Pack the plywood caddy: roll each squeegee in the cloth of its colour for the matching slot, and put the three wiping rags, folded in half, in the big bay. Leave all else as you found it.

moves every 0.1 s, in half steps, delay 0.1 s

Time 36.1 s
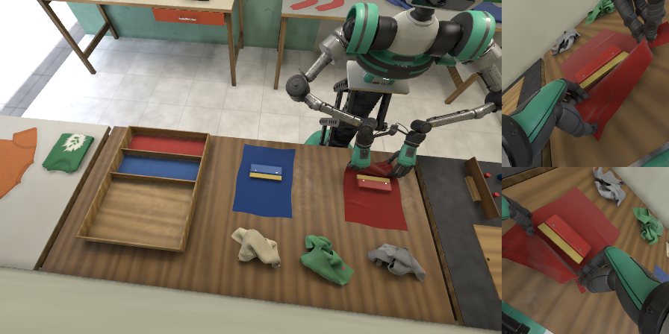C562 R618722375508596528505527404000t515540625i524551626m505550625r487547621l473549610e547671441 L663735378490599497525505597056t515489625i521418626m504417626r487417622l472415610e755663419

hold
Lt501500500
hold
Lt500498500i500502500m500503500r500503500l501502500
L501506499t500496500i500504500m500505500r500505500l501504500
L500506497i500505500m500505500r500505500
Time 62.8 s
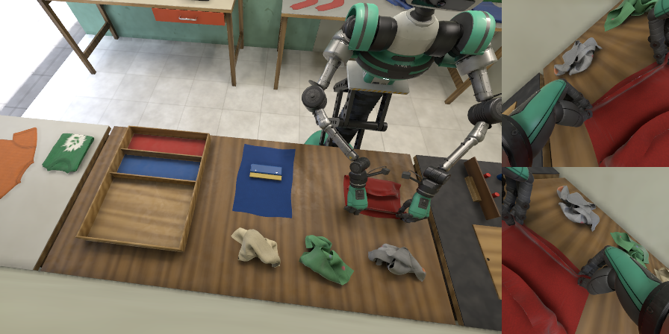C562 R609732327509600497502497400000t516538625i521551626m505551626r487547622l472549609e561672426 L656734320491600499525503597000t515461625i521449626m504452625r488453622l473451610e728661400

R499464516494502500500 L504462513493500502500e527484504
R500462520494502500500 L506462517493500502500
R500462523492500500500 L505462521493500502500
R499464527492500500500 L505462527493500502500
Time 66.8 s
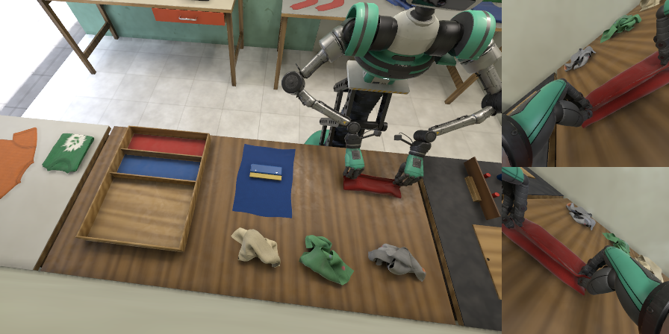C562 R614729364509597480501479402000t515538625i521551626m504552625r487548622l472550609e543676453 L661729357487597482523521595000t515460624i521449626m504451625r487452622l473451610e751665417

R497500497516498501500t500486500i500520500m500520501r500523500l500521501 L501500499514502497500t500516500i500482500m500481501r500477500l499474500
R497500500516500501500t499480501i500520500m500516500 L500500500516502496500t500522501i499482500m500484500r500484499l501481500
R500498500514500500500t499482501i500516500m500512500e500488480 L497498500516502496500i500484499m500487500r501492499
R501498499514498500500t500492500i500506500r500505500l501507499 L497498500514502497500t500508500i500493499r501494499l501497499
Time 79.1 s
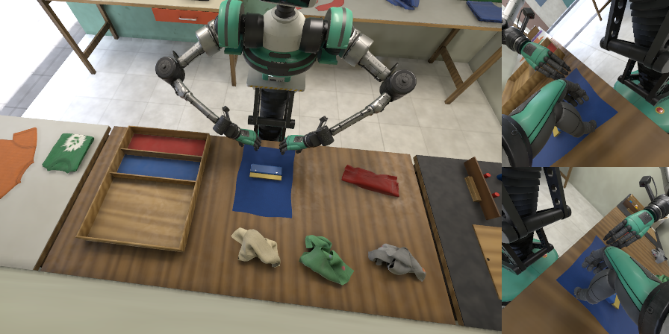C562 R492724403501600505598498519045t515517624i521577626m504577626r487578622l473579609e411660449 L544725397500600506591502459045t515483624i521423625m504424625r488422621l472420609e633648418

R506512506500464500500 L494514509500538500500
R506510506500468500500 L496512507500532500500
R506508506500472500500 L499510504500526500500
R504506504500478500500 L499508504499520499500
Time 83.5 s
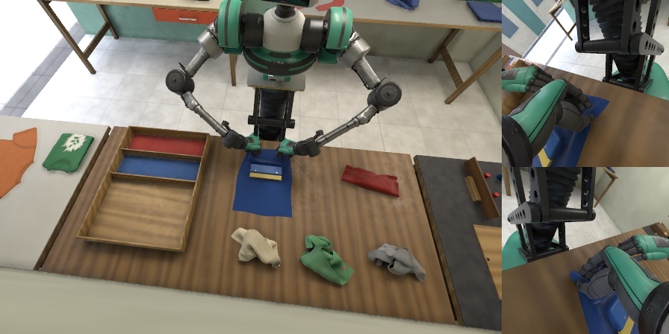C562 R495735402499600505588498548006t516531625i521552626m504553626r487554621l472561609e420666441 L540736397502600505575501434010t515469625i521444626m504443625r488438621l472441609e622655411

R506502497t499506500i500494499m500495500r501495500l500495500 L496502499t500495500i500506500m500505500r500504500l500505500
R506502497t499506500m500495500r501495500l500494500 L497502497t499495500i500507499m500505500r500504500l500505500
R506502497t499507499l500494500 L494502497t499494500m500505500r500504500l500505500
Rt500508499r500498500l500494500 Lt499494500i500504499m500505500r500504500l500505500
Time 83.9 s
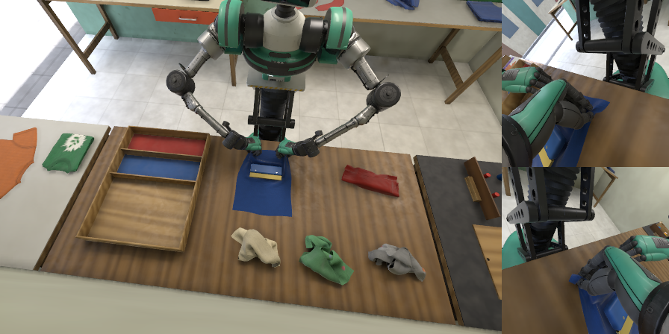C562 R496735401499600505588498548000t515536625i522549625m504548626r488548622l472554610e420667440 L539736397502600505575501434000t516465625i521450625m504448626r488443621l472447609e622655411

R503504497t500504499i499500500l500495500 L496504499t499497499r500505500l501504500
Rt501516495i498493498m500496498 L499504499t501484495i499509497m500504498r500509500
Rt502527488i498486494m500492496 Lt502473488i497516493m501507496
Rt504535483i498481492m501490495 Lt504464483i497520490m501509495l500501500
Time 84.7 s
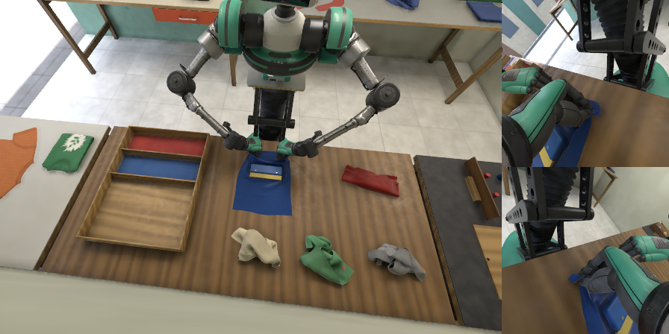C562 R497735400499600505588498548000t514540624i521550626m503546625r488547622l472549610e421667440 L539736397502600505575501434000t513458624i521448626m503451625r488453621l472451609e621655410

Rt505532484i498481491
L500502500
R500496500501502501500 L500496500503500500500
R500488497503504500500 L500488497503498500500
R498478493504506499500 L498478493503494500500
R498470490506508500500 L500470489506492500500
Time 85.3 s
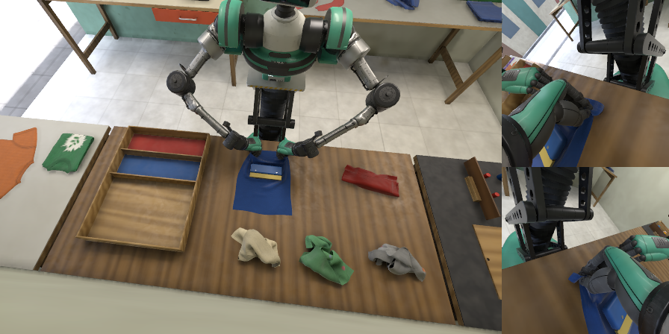C562 R497733400499600506589497546000t514541624i521551626m502546625r488547622l472549610e420666440 L539734396502600506576502435000t512456623i521449626m503451625r488453621l472451609e622654410

R500464486507512501500e496484490 L500464486507488498500
R500462480508516500500 L498460482508484497500
R497462475508518500500 L497460477508482497500
R495462473510518501500 L497462472510482498500
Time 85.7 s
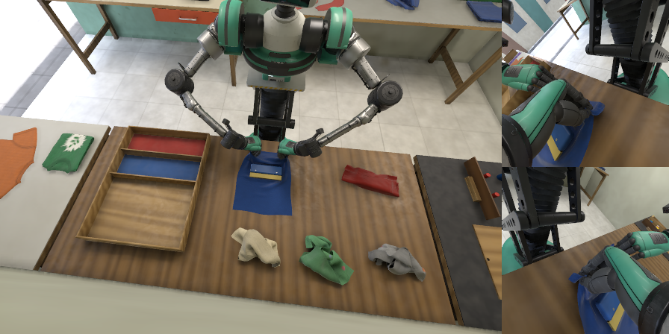C562 R496726397500599512593495537000t514541624i521551626m502546625r488547622l472549610e420664438 L539727393503599511581504442000t512457623i521449626m503451625r488453621l472451609e623652410

R497466472510518501500 L497468472510482498500
R498472470510518501500 L498472470510480498500e496486493
R497478469510518501500 L497476469508480497500
R495482468510520501500 L497482466510482496500
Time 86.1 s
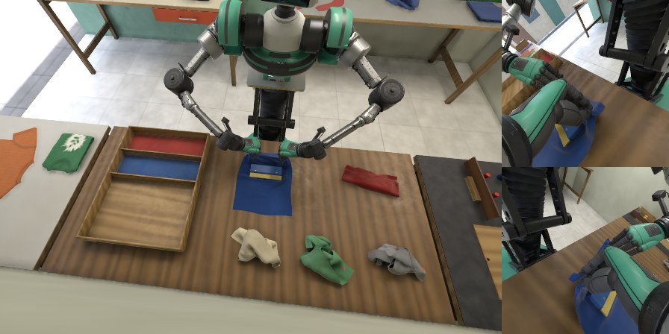C562 R496719391501598518597494525000t514541624i521551626m502546625r488547622l472549610e421662436 L538721387502598518589507454000t512457623i521449626m503451625r488453621l472451609e622650409

R497488466510520501500 L495486468510482496500
R497488463509518503500 L495488465507482496500
R495490462509518503500 L497490463507482496500
R495492462509518503500 L498492462510482496500
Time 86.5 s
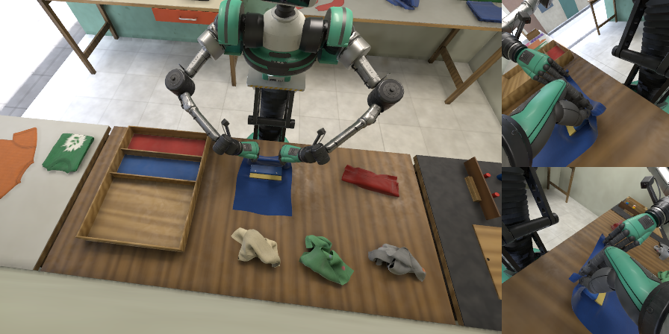C562 R495717384503597525599494511000t514541624i521551626m502546626r488547622l472549610e423661433 L537718380503597525594506466000t512457623i521449626m503451625r488453621l472451609e619649407

R495498462509518503500 L497496460510482496500
R495502462510518504500 L495502462508482494500
R495510459510518504500 L495512462507482493500
R495516459509518506500 L497518460508482494500
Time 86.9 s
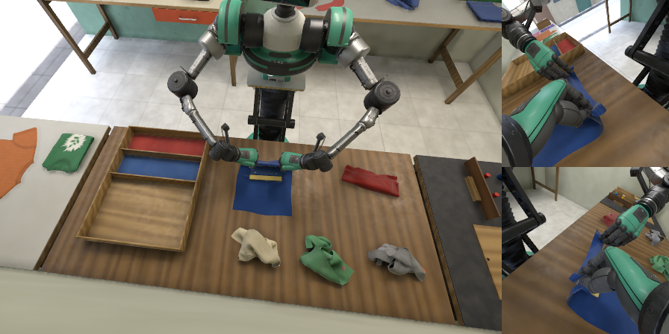C562 R494716377505595531600496498000t514541624i521551626m502546626r488547622l472549610e427662429 L536717373503595531598504479000t512457623i521449626m503451625r488453621l472451609e614650404

R494524460509518506500 L495524459508482494500e467506485
R495526462509518506500 L497526460508480494500
R495530462509518506500 L497528460507480493500
R495530465506518506500e527498481 L497530466507482493500
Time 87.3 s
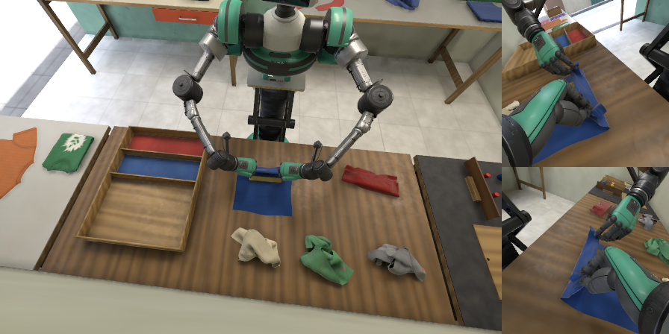C562 R493721369506593537599500485000t514541624i521551626m502546626r488547622l472549610e433663425 L535722365502593538600501492000t512457623i521449626m503451626r488453621l472451609e608652402

R497528472506516506500 L497528472504484493500
R495524476504514504500 L498526476503486494500
R497520483504512504500 L500520483503490494500
R497516489501508504500 L500516489501492496500
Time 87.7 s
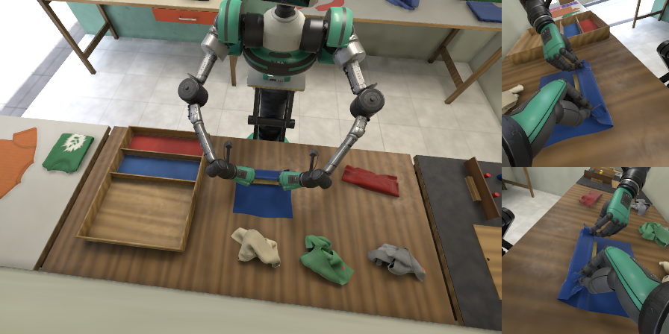C562 R492727363508591541597503475000t514541624i521551626m502546626r488547622l472549610e438663422 L535728359502591541600497503000t512457623i521449626m503451626r488453621l472451609e602655400

R500508494500504503500 L500508494
R499504499
R500500500
hold
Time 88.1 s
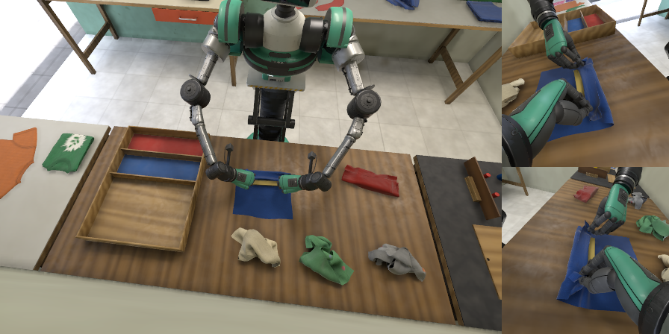C562 R492728362507591541596505472000t514541624i521551626m502546626r488547622l472549610e439663422 L535730358502591542600495505000t512452621i521455624m503450626r488453621l472451609e601655400

hold
Lt507478488
L500500500t506481490i499510495m502507495r500496500l500496500
hold
Lt507478488i499511494m501509495
L500498500t507481489i500510495m500509495r500498500l500498500
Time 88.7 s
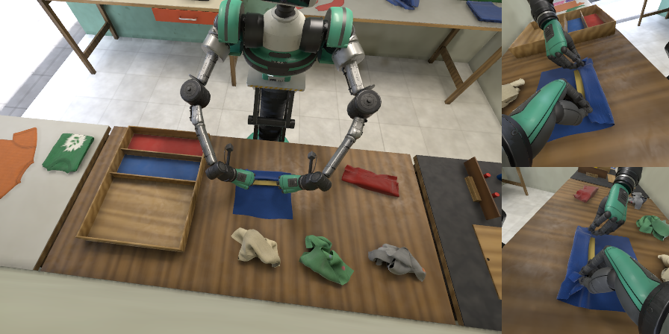C562 R492728362507591541596505472000t514541624i521551626m502546626r488547622l472549610e439663422 L534730358502591542600495505000t511451621i519454624m504448626r488450621l472448609e601655400

L499494501500496500500t505494496i502498500m500502498r499495500l500495500
L497490503497492497500t502511501i502489502m500493500r500492500l500493500
L499488504496488496500t501518503i503484503m500491501r500494500l500490500
L497484506494484494500t501518504i502488503m499491501r500492500l500494500
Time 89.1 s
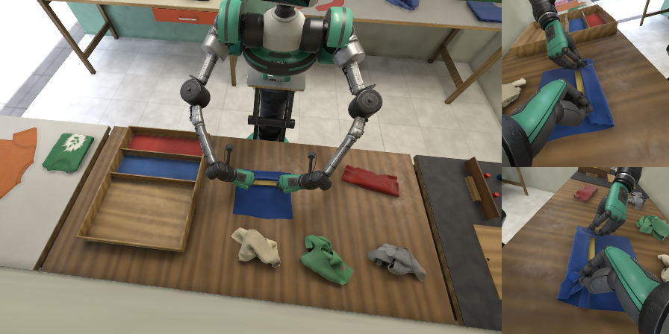C562 R492728362507591541596505472000t514541624i521551626m502546626r488547622l472549610e439663422 L534728358502591541599494509000t512452620i522451624m503445625r488444621l472442609e604654401

L496482507493480496500i500491502m501495501l500495500
L493478510491480494500t501504501i499497500m501498500l500498500
L493480510491478494500i498498499e535470507
L493484510491478494500m501500499
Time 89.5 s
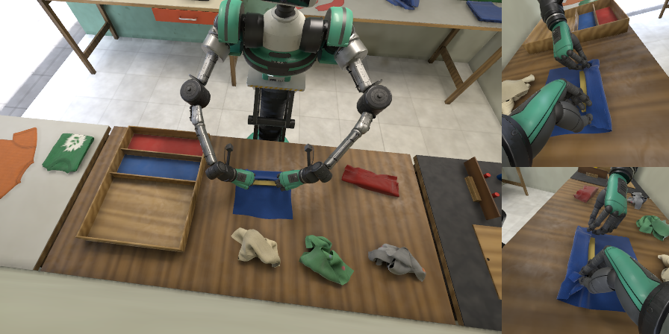C562 R492728362507591541596505472000t514541624i521551626m502546626r488547622l472549610e439663422 L533725360500593536597491523015t513468624i523438627m503438626r487438621l472436609e612649403

L493488510491478494500
L492492511493478493500
L492494511497478492500t501499501i499501500
L492498511500478489500
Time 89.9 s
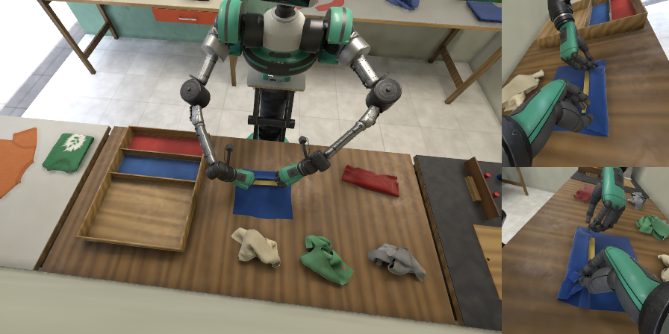C562 R492728362507591541596505472000t514541624i521551626m502546626r488547622l472549610e439663422 L532723362499595530592488538015t514468624i522438626m504438625r487438621l472436609e616644404

L492500509501478487500
L490500510501478487500
L490500510503478489500
L490498510501478490500
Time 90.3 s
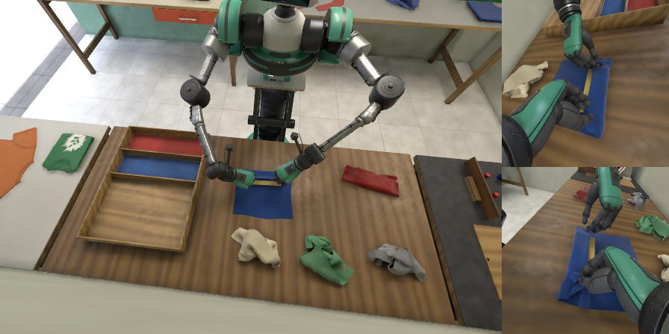C562 R492728362507591541596505472000t514541624i521551626m502546626r488547622l472549610e439663422 L530723364503595531583481552014t515468625i521439626m504438625r487438621l472436609e615640402

L489500511501478490500
L489500511503478489500e483478489
L489500511503478489500
L490500510501478487500
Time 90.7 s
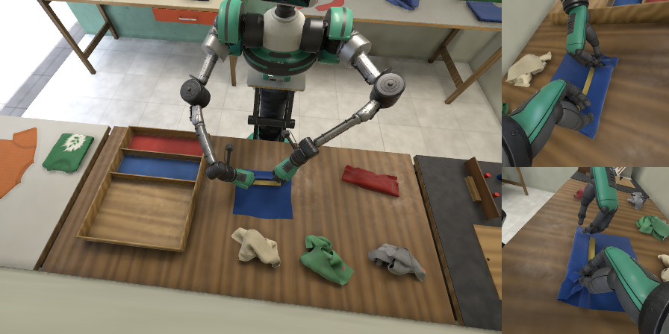C562 R492728362507591541596505472000t514541624i521551626m502546626r488547622l472549610e439663422 L528723366505594533572474564014t515467625i521439626m504438625r487438621l472436609e612636400

L489502511503480489500
L489500511503480489500
L489500511503478489500
L489500511501478487500
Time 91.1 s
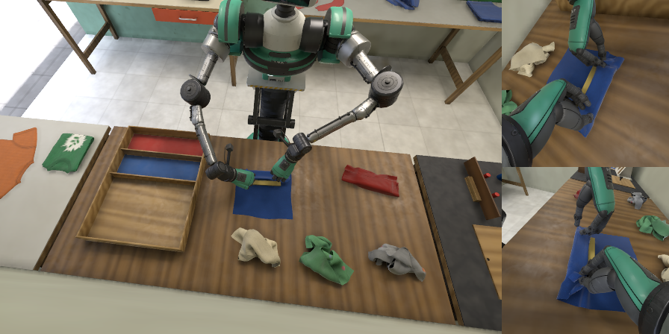C562 R492728362507591541596505472000t514541624i521551626m502546626r488547622l472549610e439663422 L526723368507593535560468574014t515467625i521439626m504438625r487438621l472436609e609634399

L487502513501478487500
L489506511501482490500
L490514510500488494500
L492520509
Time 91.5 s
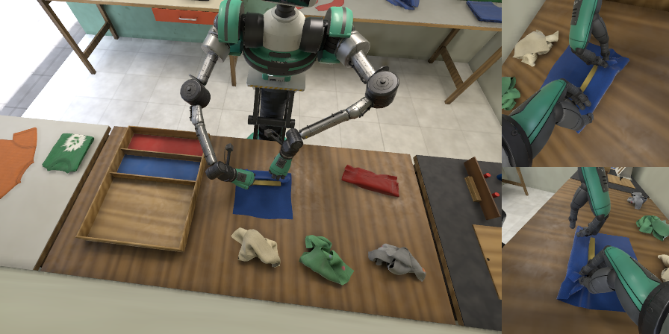C562 R492728362507591541596505472000t514541624i521551626m502546626r488547622l472549610e439663422 L524724370509593537546463581014t515467625i521439626m504438625r487438621l472436609e604634397

L493524507501498499500
L496520504e491506497
Le494500497
hold
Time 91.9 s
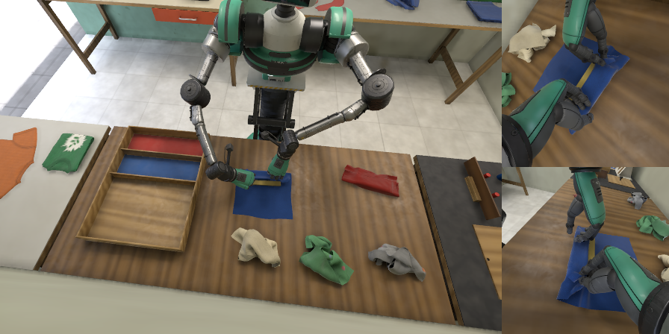C562 R492728362507591541596505472000t514541624i521551626m502546626r488547622l472549610e439663422 L523728372510592537544462581014t515467625i521439626m504438625r487438621l472436609e602635396

hold
hold
L500500497
L500502494
L498504493
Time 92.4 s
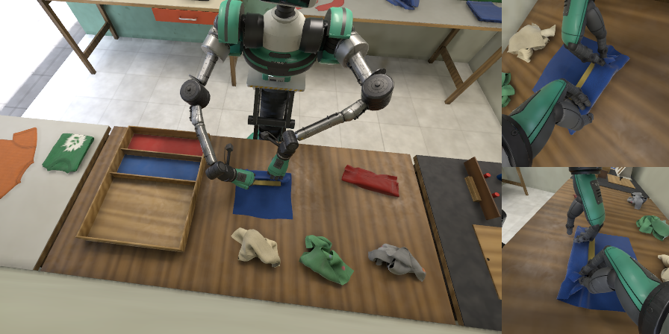C562 R492728362507591541596505472000t514541624i521551626m502546626r488547622l472549610e439663422 L523728371510592537544462581014t515467625i521439626m504438625r487438621l472436609e602636396

L498506490
L498504484
L498500482
R500500497497500500500 L497500480
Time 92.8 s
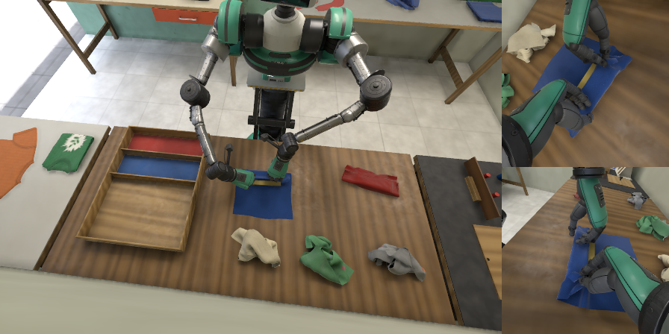C562 R492728362507591541596505472000t514541624i521551626m502546626r488547622l472549610e439663422 L522729369510592537544462581014t515467625i521439626m504439625r487438621l472436609e601636396

R499500496 L498500482
R498500493497500500500 L498500479
R498498493 L498500479
R498498493497500500500 L498500479
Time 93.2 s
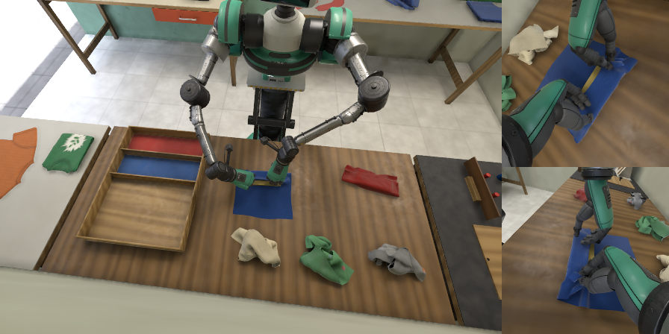C562 R492728361507592540596505472000t514541624i521551626m502546626r488547622l472549610e439663422 L522729364510592537544462581014t515467625i521439626m504439625r487438621l472436609e599637396

R498500493 L498500479
R498500490496502501500 L497500480
R498500490496504501500 L497500480
R497500489496504501500 L497502480501500499500
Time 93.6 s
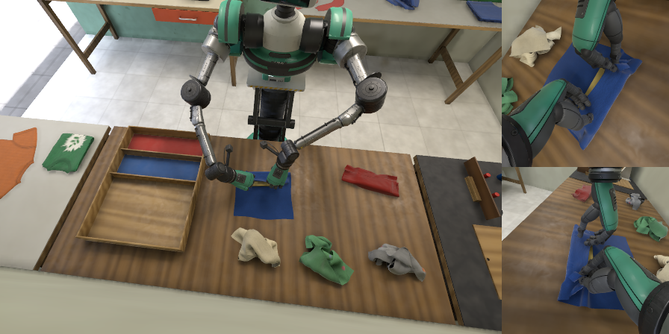C562 R492728359507592537596504471000t514541624i521551626m502546626r488547622l472549610e439663421 L521729360510592537544462581014t515467625i521439626m504439625r487438621l472436609e597638395

R497502486496504501500 L498504479e483502497
R498502484496504501500 L498504479503500500500e482502496
R497504486496504501500 L498504479504500499500
R497506486496504501500 L498508482506500497500
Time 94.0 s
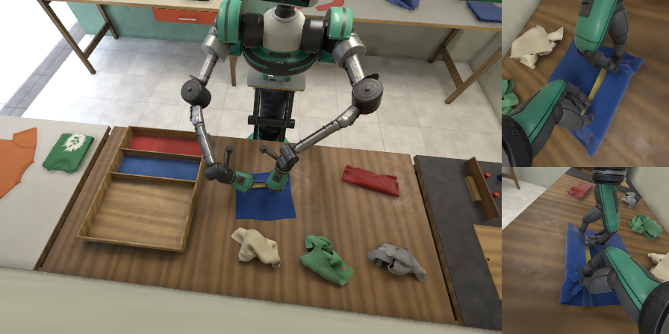C562 R491729356507593535595504469000t514541624i521551626m502546626r488547622l472549610e440663421 L521730356510591539544461581014t515467625i521439626m504438625r487438621l472436609e594639395

R496504484494504503500 L496508482506502497500
R497506486497504503500 L497508480507502496500
R497508486497504503500 L498506479507500496500
R497510486496504501500 L498508479506500497500
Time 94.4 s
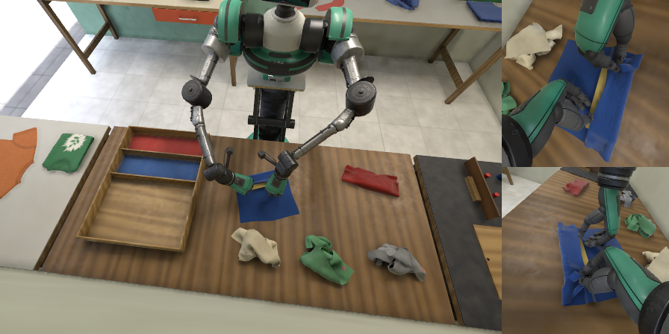C562 R491729353507594532594505466000t514541624i521551626m502546626r488547622l472549610e442662420 L520731352513589543544455578014t515467625i521439626m504438625r487438621l472436609e588642394

R497512486494504503500 L497506480507500498500
R496512487494504503500 L497506480506500497500
R496514490497504503500 L497504483504502499500
R496516493 L498504487
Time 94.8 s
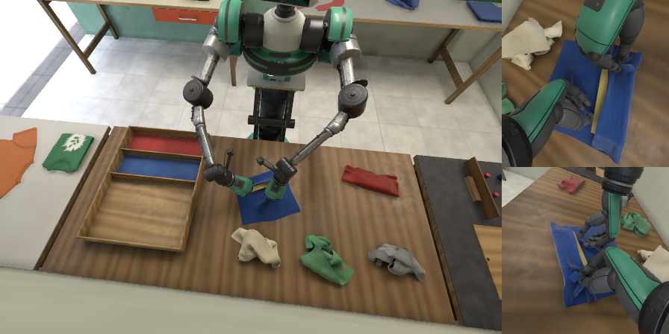C562 R490729350507596529593504463000t515541624i521551626m502546626r488547622l472549610e442662420 L520732349515587547543451576014t515467625i521439626m504438625r487438621l472436609e583645395

R497516494499502501500 L498504490501500499500
R496516496
L499500496
hold
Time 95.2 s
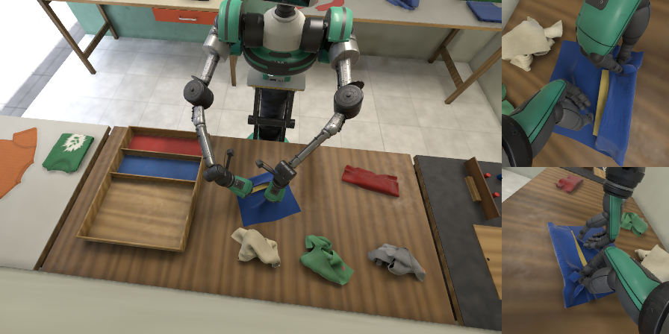C562 R490729349507596528593504462000t515541624i521551626m502546626r488547622l472549610e443662419 L520733348516586548543450576014t515467625i521439626m504438625r487438621l472436609e581646395

hold
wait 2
L499502496
hold
L499502496
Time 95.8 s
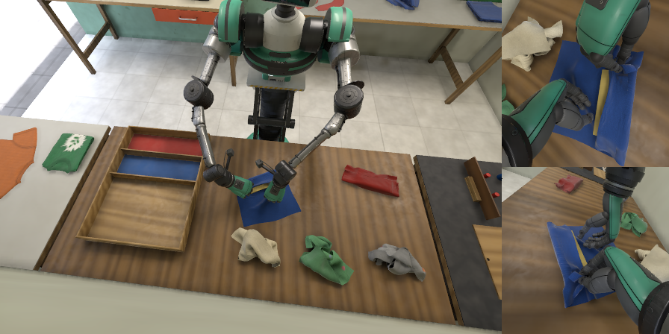C562 R490729349507596528593504462000t515541624i521551626m502546626r488547622l472549610e443662419 L520733347516587548543451576014t515467625i521439626m504438625r487438621l472436609e581646395

hold
hold
L500502497
R496512501 L500498497
R497506503497502503500 L501492496497500503500
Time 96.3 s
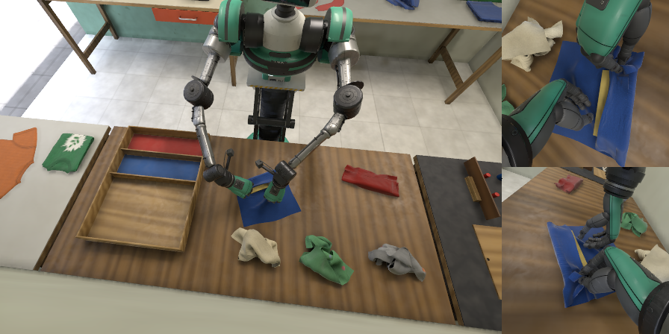C562 R490729349507596528593504462000t515541624i521551626m502546626r488547622l472549610e442662419 L520733347516586548543451576014t515467625i521439626m504438625r487438621l472436609e581646395

R497500503494502503500 L501484496494500503500
R497494503494500503500 L503482497494500503500
R499492501 L503486500494498503500
Rt504528486i498481491m502493495
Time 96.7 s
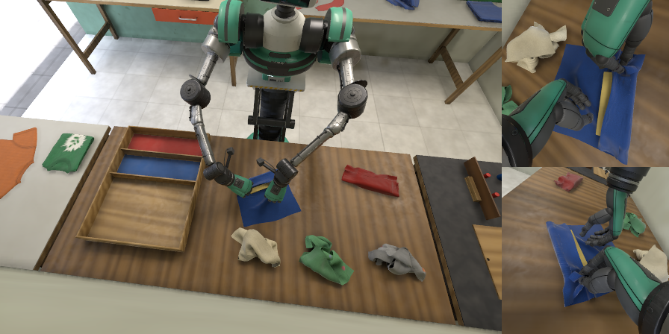C562 R490728349506597525592504462000t515541624i521552626m502546626r488547622l472549610e439662421 L520730346513589544544455578014t515467625i521439626m504438625r487438621l472436609e585643394

Rt503520491i499485494m502495496 L500498500500500500500
Rt502515495i499489496m502496498
Rm502496498
hold
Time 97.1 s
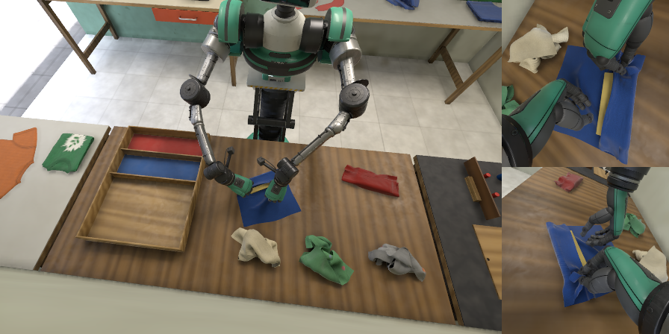C562 R490728349506597525592504462000t515542624i523552626m503547626r488547622l472549610e439662421 L520729346513589544544455578014t515467625i521439626m504438625r487438621l472436609e585643394

Ri497488495 L501500501
Lt500502500i500498500m500498500r500498500l500498500
R500498503497500500500t501506497i498495498m501502499r499506501l499506501 L503498500497500500500t500508500i500492500m500493500r500493500l500492500
Rt500492500i499508500m500511501r499516501l498515501 L503494500496500501500t500513500i500487500m500488500r500490500l500487500
R499498501497500500500t500481501i499516500m500519501r499523500l500524500 L504492501494500503500r500490500
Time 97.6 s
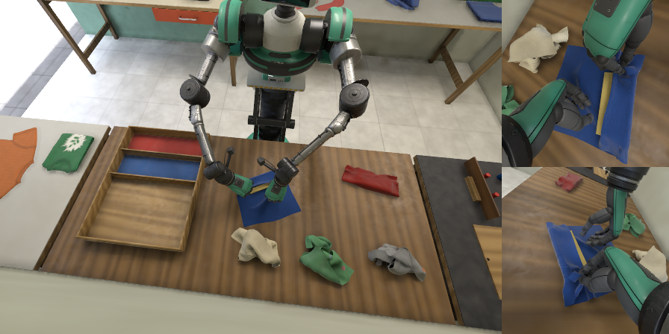C562 R490728350506597524592504462000t515542624i522553626m504550626r487550622l471552610e438662422 L520729346513589543544455578022t515472625i521435626m504434625r487434621l472431609e586643394

R499498501497500500500t500480501i499519499m500523501r500519500l501518499 L504490501
R499498501494500500500i500514499m500515499r501510499l501508499 L506492503496500501500
Rt500494499i500506499m500506498r501504499l501504499 L504490501496498501500m500499500e510486498
R499498501496500501500i500501500 L504492501494498503500
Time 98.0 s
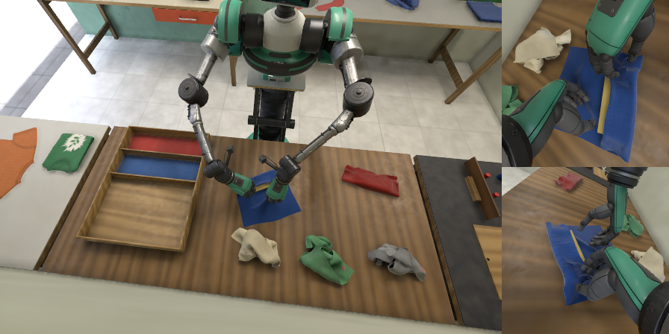C562 R490728350506598521592503462034t515522625i521571625m504572626r487571622l472571610e436662423 L521728347512591541544459580039t514480625i521426626m504426625r487426621l472423609e589641394

R499498501496500501500r500501500 L504492501
R500498503 L506492503497500503500
R500498503497500500500 L503490500497500503500
Rt500500501 L503494500
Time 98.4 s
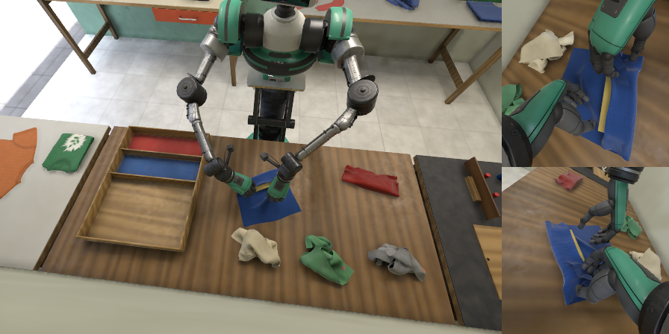C562 R489727350505598519592503462034t515522624i521572626m504571625r487572621l472574609e435662424 L522726347510592538544462581040t514481625i521426626m504426625r487426621l472423609e592639394

hold
hold
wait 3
L500498503
hold
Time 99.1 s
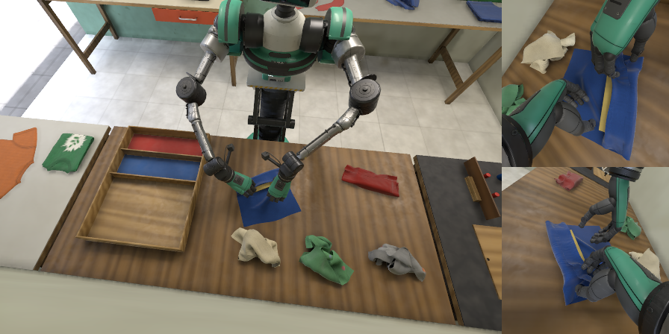C562 R489727350505598518592502462034t515522625i521572626m504571625r487572622l472574609e435662424 L522726347509592538545462581040t514481625i521426626m504426625r487426621l472423609e593639394

hold
hold
R499492501497502500500 L503498503497500500500
R497486503497506500500e479490510 L507496504496498501500
R494478506496510501500e468484513 L511494506494496503500
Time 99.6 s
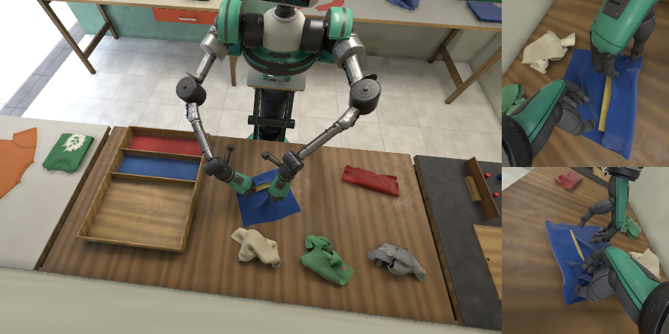C562 R489727350505598517592502461034t515522625i521572626m504571625r487572622l472574609e433661425 L523726347509593537544463582040t514481625i521426626m504426625r487426621l472423609e594638395

R494472509493514502500e462484519 L514492505494496503500
R490470510492518503500 L517488505493494502500
R490470510492520503500 L520486508492494503500
R490476510496522501500 L521488510490494504500
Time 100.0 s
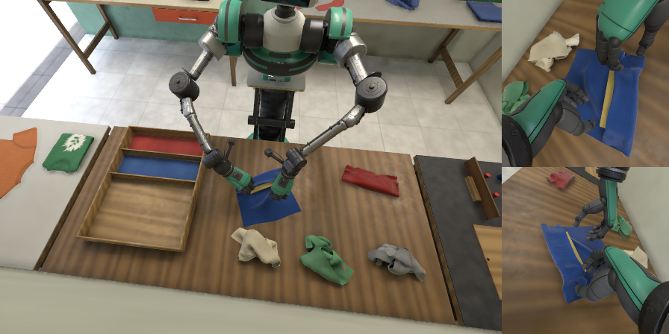C562 R487721351505599512587502451034t515522625i521572626m504571625r487572622l472574609e425658429 L526724348506594533542468585040t514481625i521426626m504426625r487426621l472423609e600636396

R490480510497524500500 L521486510490492504500
R490486510499524501500 L523486508490492502500
R492488511499524501500 L521488510492494503500e531482511
R493488510500524500500 L521486510490494504500e533482512
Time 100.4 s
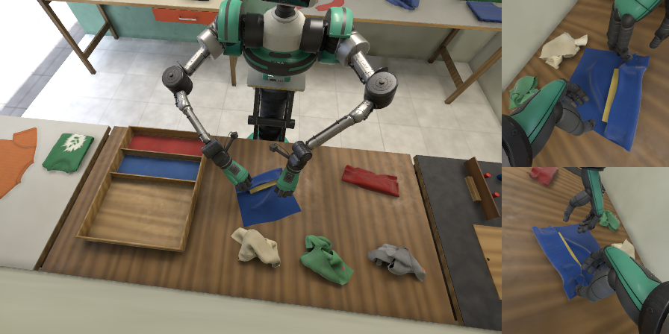C562 R486718353506599509578501437034t515522625i521572626m504571625r487572622l472574609e419656434 L530721350503597526538475589040t514481625i521426626m504426625r487426621l472423609e607633398

R492488509500524500500 L521486510490492504500
R492488509499524501500 L521486510492492503500
R493490510499524501500 L521488510492494503500
R493494510499524501500 L521488510492494503500
